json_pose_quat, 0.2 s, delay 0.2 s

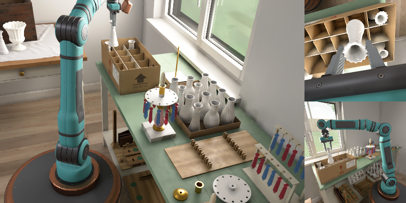R 515 465 322, 0 -1 -100, 18 98 0, 41. Base. Camera -269 -1169 962, 47 69 -55, 85 -53 6
{"arm": {"position": [0.515, 0.465, 0.322], "rotation": [0.002, 0.092, 0.996, -0.002], "gripper": 0.041}, "base": [0.000, 0.000, 0.000]}

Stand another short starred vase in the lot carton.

{"arm": {"position": [0.511, 0.474, 0.315], "rotation": [0.001, 0.092, 0.996, 0.000], "gripper": 0.031}}
